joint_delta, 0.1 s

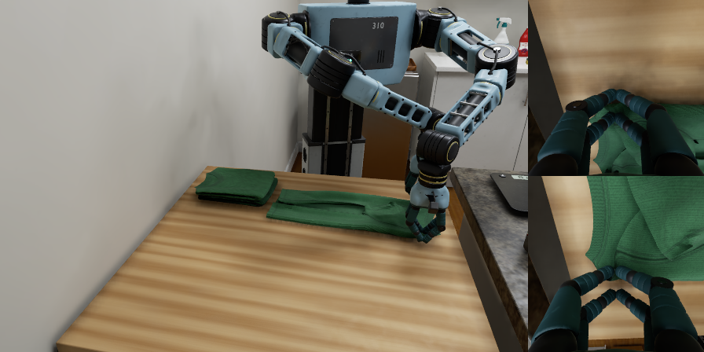R joints 78 -13 -116 76 -97 65 26, 341 125 873, 0 0 -100, -39 -92 0, 1, tips 19 -10 129, 19 7 128, -19 7 128, -19 -7 128. L joints 78 12 -110 67 -93 65 -55, 506 46 874, 0 0 -100, -40 -92 0, 0, tips 18 6 131, 19 -6 132, -19 -7 131, -19 5 130. Torso joints 807. Base. Camera 1285 -434 1425, -90 11 -43, 13 99 -2

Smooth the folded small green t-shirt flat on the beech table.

R500500500501500500500531t500484502i500518503m500516503r500483503 L500499500500500500501530t500518500i500483499m500483500r500519501 B500500500
